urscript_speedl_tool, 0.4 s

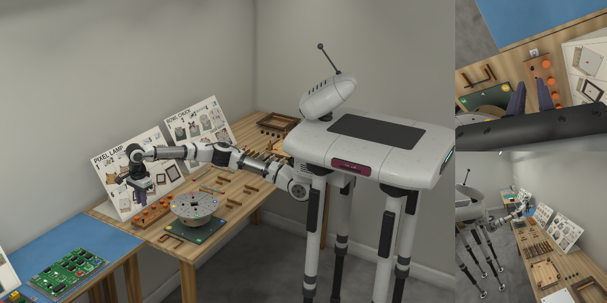R -374 1079 1717, 1 100 0, -75 1 66, 20. Base. Camera 2063, -1 45 89, 100 2 0

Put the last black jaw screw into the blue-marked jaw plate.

speedl(in_tool([0.002, 0.002, 0.074, -0.01, 0.00, -0.06]), a=5)
rq_move(208)
set_base([0.000, 0.000, 0.000])
